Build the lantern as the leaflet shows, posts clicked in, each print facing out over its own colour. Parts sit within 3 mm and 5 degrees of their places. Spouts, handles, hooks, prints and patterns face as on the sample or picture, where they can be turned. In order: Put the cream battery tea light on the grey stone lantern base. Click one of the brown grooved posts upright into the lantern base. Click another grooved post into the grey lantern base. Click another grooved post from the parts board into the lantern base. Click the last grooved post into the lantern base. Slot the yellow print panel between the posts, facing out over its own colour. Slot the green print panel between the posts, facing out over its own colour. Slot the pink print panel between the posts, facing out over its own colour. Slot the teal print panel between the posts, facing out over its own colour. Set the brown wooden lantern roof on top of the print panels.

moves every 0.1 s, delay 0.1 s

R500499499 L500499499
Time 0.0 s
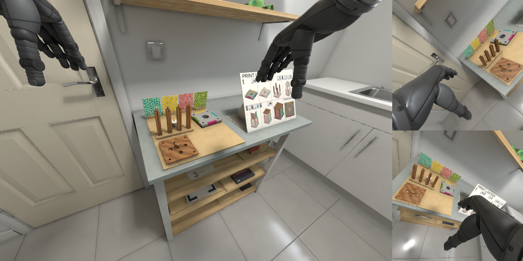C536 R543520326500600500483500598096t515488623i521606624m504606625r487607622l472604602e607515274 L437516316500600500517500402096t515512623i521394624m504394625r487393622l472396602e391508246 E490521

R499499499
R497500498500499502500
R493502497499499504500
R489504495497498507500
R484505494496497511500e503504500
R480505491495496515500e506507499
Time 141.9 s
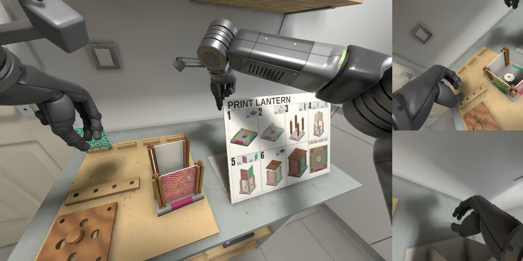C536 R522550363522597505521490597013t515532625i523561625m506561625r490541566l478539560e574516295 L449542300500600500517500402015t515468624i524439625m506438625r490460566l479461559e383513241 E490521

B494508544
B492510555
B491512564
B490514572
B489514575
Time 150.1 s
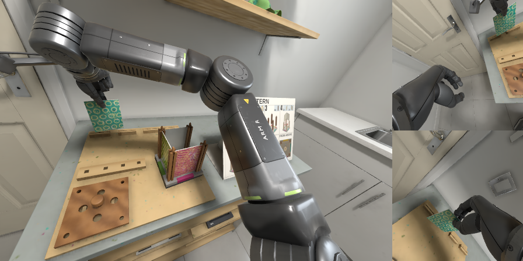C534 R434554349512596526440487579000t515541624i523554625m505552625r490542556l478541551e521519329 L416543258500600500571500430014t515468624i524439625m506438625r490460566l479461559e397514173 E454524

R548471472504480498500
R548472473503480498500
R548473476502480497500
R547475478502480497500
R545477482502480497500e547508499
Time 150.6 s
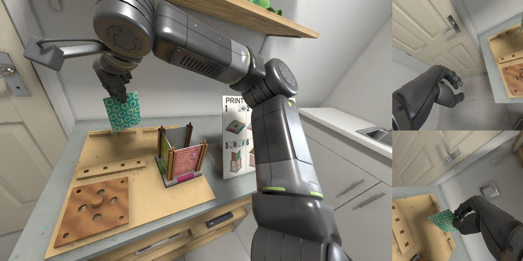C534 R454542338506594534419484557000t515541624i523554625m505552625r490542556l478541551e548516332 L416543258500600500571500430014t515468624i524439625m506438625r490460566l479461559e397514173 E454524

R543478485501479497500
R542480490501479497500t500514495
R540483493500479498500
R538486496499479498500e528525502
R537487498499479497500
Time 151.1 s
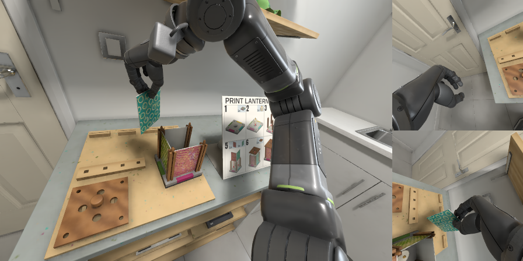C534 R476532330496592538403487522000t515541624i523553625m505552625r490542556l478541551e568523331 L416543258500600500571500430014t515468624i524439625m506438625r490460566l479461559e397514173 E454524

R535489501499480497500
R533490502498480497500
R531492504498480497500
R530493505498480497500
R530494508497479498500
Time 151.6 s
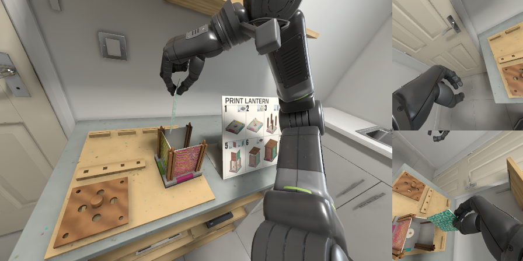C534 R493527331488594533401491488000t515541624i523553625m505552625r490542556l478541551e579533331 L416543258500600500571500430014t515468624i524439625m506438625r490460566l479461559e397514173 E454524

R528495509497480498500
R527497511497480497500
R525499510497481497500
R521502510497483498500
R516506508498487499500
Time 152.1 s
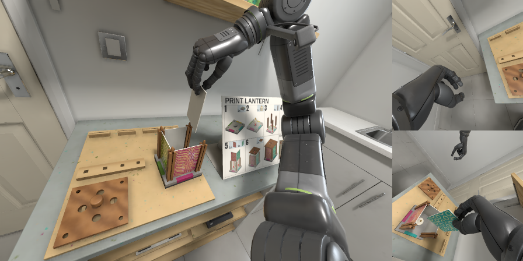C534 R505525335482595524409493459000t515541624i523553625m505552625r490542556l478541551e583539330 L416543258500600500571500430014t515468624i524439625m506438625r490460566l479461559e397514173 E454524

R510511504498492499500
R505513501499496499500
R501509499
hold
hold
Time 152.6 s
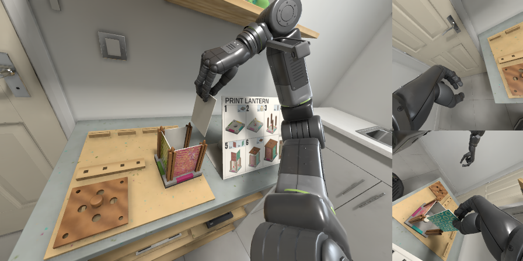C534 R511530338480596517417493445000t515541624i523553625m505552625r490542556l478541551e586542330 L416543258500600500571500430014t515468624i524439625m506438625r490460566l479461559e397514173 E454524

R500499498
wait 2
R499500498
R499503498
R500507498
R500509499
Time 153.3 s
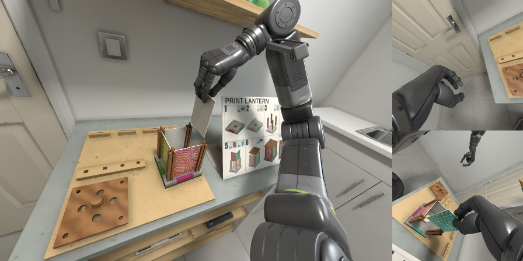C534 R510531337480596518417493445000t515541624i523553625m505552625r490542556l478541551e586543330 L416543258500600500571500430014t515468624i524439625m506438625r490460566l479461559e397514173 E454524

R500509499
R500507498499500499500
R500505498
R499503499498500499500
R499503501497500499500
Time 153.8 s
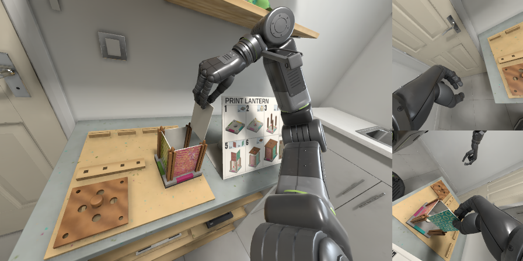C534 R510536337481597517417493445000t515541624i523553625m505552625r490542556l478541551e588545329 L416543258500600500571500430014t515468624i524439625m506438625r490460566l479461559e397514173 E454524

R498503502497500498500
R499503501
R499502500499500499500
hold
hold
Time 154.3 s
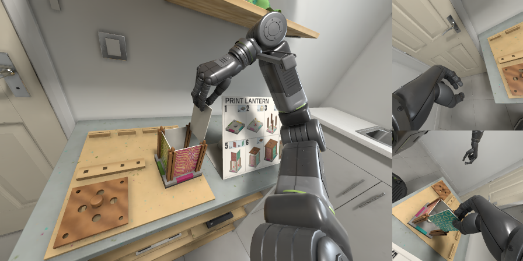C534 R510538338483598513417493445000t515541624i523553625m505552625r490542556l478541551e587545329 L416543258500600500571500430014t515468624i524439625m506438625r490460566l479461559e397514173 E454524

hold
hold
Rt499514494i499494498
R498498498
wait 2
R500499498
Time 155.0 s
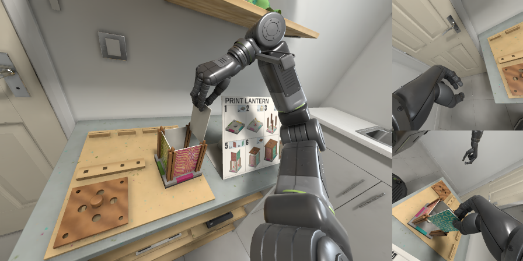C534 R509538338483598513416493445000t514541624i523554625m505552625r490542556l478541551e587545330 L416543258500600500571500430014t515468624i524439625m506438625r490460566l479461559e397514173 E454524

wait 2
R500507499
R500516499
R501525499
R501530499500500500500
R501533499
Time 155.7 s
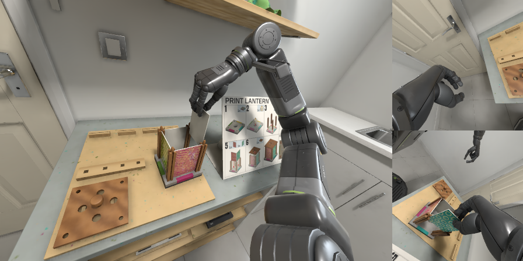C534 R509542338483598513416493446000t514541623i523554625m505552625r490542556l478541551e589548329 L416543258500600500571500430014t515468624i524439625m506438625r490460566l479461559e397514173 E454524

R500534498
R500533498
R500532498
R500527499
R500520499
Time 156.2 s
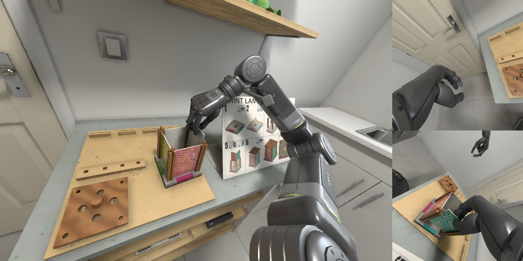C534 R510560338483598513416493446000t514541623i523554625m505552625r490542556l478541551e596554324 L416543258500600500571500430014t515468624i524439625m506438625r490460566l479461559e397514173 E454524

R500511499
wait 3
Rt500507498i500497499m500496498
Rt500501500i500499500m500499500
Rt500499500i500501500m500501500
R500497498t500499500i500502500m500502500
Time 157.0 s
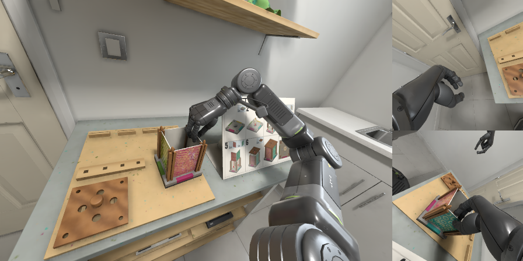C534 R510566338483598513416493446000t515539624i523554625m506553625r490542556l478541551e598556322 L416543259500600500571500430014t515468624i524439625m506438625r490460566l479461559e397514173 E454524

R500490498t500498500i500503500m500502500
R500483498t500501500i500499500m500499500
R499477498500501500500t500496500i500504500m500505500r500500501
R498475496500503500500t500489500i500510500m500512500r500499504l501498503
R493477491500506499500t500485500i500514500m500515500l500498505
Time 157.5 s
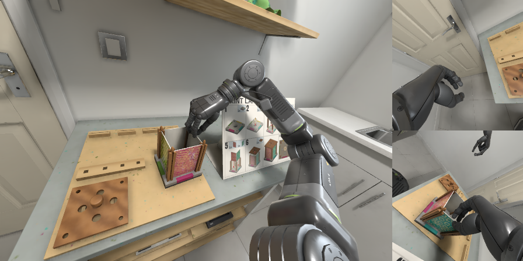C534 R509560338483598512416492446006t515537624i523558625m506557625r490542557l478541551e597554324 L416543259500600500571500430014t515468624i524439625m506438625r490460566l479461559e397514173 E454524

R488481486500511499500r500498506
R482485480499515498500m501505500r500499505e490490506
R478486476500519498500m501502500r500499505l501500502e490487505
R477488474500520497500r500500502e487484507
R477488474500521498500r500500501l500500502
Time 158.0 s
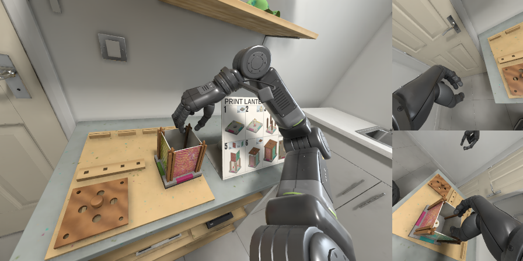C534 R503553332488598514407494463032t515523624i523570625m506570625r490540564l478539556e592551327 L416544259500600500571500430014t515468624i524439625m506438625r490460566l479461559e396514173 E454524

R476488474499521498500r500500501l500500502
R476488474500520498500i500501500
R476489474500521497500l501500501
R477491475499521498500
R476493476499521498500l500500501e470469505
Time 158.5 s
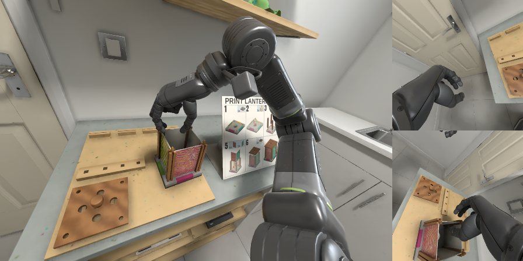C534 R491547319499599517400499501033t515523624i523571625m507571625r490540566l479539559e581540332 L416543259500600500571500430014t515468624i524439625m506438625r490460566l479461559e397514173 E454524

R476496477499521499500e468467501
R475500479499520499500e467469500
R475504481498520499500e465472499
R475507482498520499500
R475510483498521500500
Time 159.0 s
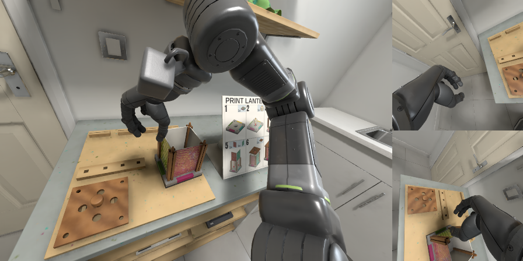C534 R481547310506599514405502531033t515523624i523571625m507571625r490540566l478539560e565524333 L416543258500600500571500430014t515468624i524439625m506438625r490460566l479461559e397514173 E454524

R475515485498521501500
R475519486497521502500
R476523487497521502500
R477525487497520503500
R478527488498520504500e464489492
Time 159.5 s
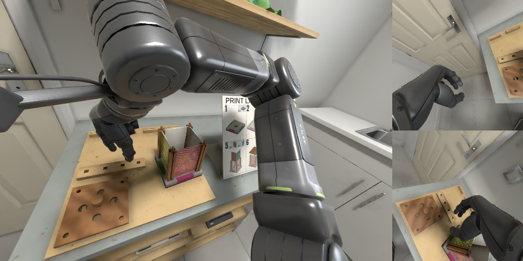C534 R468555303509599507421503562033t515523624i523571625m507571625r490540566l478539560e547515331 L416543258500600500571500430014t515468624i524439625m506438625r490460566l479461559e397514173 E454524

R479529488498520504500
R480531487498521504500
R481533487498520505500
R484534488499519505500
R487534489499517505500
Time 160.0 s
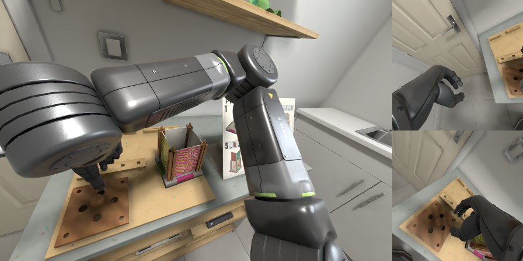C534 R457572296504600501449501586033t515523624i523571625m507571625r490540566l478539560e528512327 L416543258500600500571500430014t515468624i524439625m506438625r490460566l479461559e397514173 E454524

R492529492500511503500
R496523495500505502500
R500512498
hold
hold
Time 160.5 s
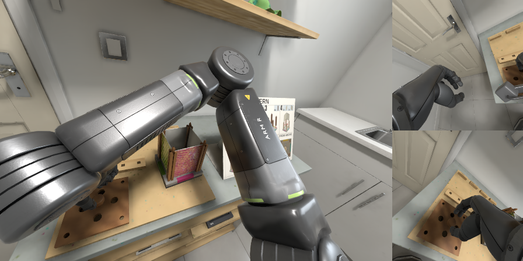C534 R453583293500600500461500592033t515523624i523571625m507571625r490540566l478539560e516515325 L416543258500600500571500430014t515468624i524439625m506438625r490460566l479461559e397514173 E454524

R501499500
Re501498499
hold
hold
hold
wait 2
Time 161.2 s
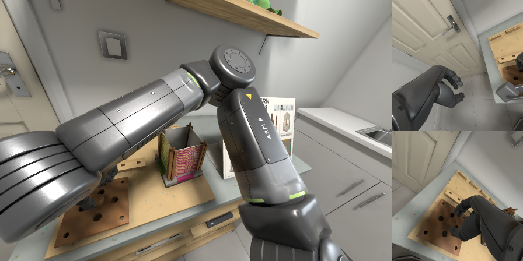C534 R454583293500600500460500592033t515523624i523571625m507571625r490540566l478539560e517515325 L416543258500600500571500430014t515468624i524439625m506438625r490460566l479461559e397514173 E454524

R502499501
hold
R502500501
hold
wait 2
R501505499500501500500
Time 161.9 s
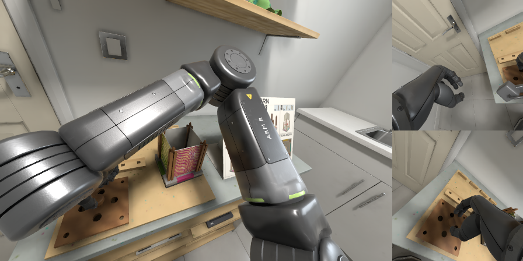C534 R454583294500600500460500592033t515523624i523571625m507571625r490540566l478539560e517515325 L416543258500600500571500430014t515468624i524439625m506438625r490460566l479461559e397514173 E454524

R502511499t500502500i500498500m500497500
R502515499t500504500i500496500m500495500
R502513499t500504500i500496500m500495500
R501508499t500504500i500496500m500495500
R501503500499500500500t500504500i500496500m500495500
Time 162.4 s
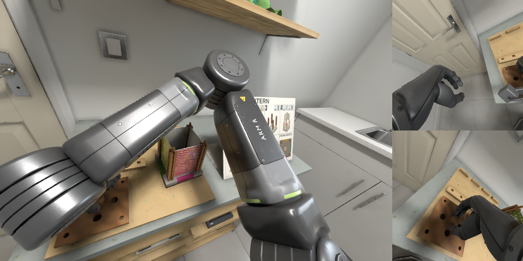C534 R454589293500600500461500592025t515527624i523567625m507566625r490540566l478539560e515517326 L416543258500600500571500430014t515468624i524439625m506438625r490460566l479461559e397514173 E454524

Ri500496500m500495500
Rt500499500i500495500m500500499
Ri500497500m500501499
R501499499t501508498i500498499m500495498r500500499l501500499
Rt502516496i499496498m499492498r500500497l501500497
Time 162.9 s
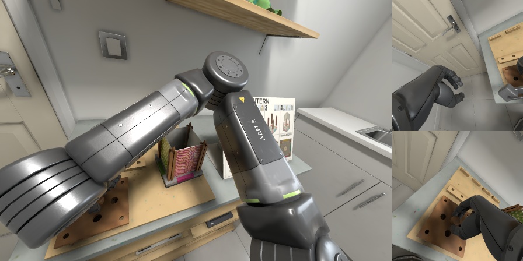C534 R454589293500600499461501592021t515527624i524563626m507563625r490540566l478539560e515518326 L416543258500600500571500430014t515468624i524439625m506438625r490460566l479461559e397514173 E454524

R501498499t501511498i500498499m499495499
R501494500t501511497i499496498m499494498r500500497l501500497
R501490500t501512497i499494499m500493498r500500497
R501486500t501513496i499494498m500492497r500500497l500500498
R501484500r500500497l500500498
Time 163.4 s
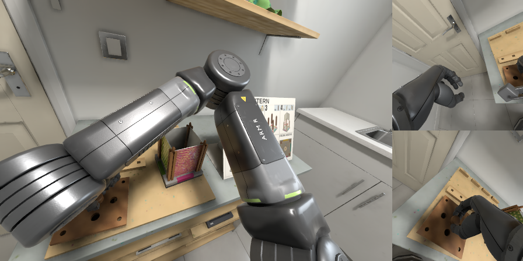C534 R454587293500600499461501592018t515530624i523563625m506562626r490540562l479539556e515517326 L416543258500600500571500430014t515468624i524439625m506438625r490460566l479461559e397514173 E454524

R501488500t500514496i499493498r500500497l500500498
R501494500t501516495m500491496r500501497l500501498
Rt501518495i499492498m500490496l500501498
Rt501519494i499491497
Rm499490495r500501499l500501499
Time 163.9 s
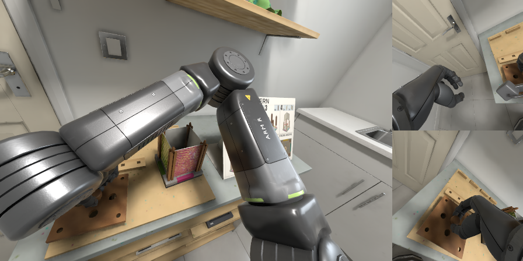C534 R454584293500600499461501592017t515530624i524563625m506562625r490541558l479540552e517515326 L416543258500600500571500430014t515468624i524439625m506438625r490460566l479461559e397514173 E454524

R503495502t501518494l500501499
R506489505e511495501
R511478511500499499500m500490496r499501499l500501499e523491503
R517468517500498499500
R522459522501497499500
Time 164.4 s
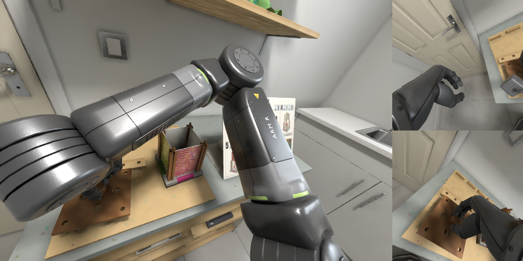C534 R457578296501600499460501592017t515530624i524562625m506561625r490542557l478542551e521514326 L416543258500600500571500430014t515468624i524439625m506438625r490460566l479461559e397514173 E454524

R526456525501497498500
R528454526501497498500
R529456526500497499500
R531458528500497500500e549504503
R534463529500497500500e549508502
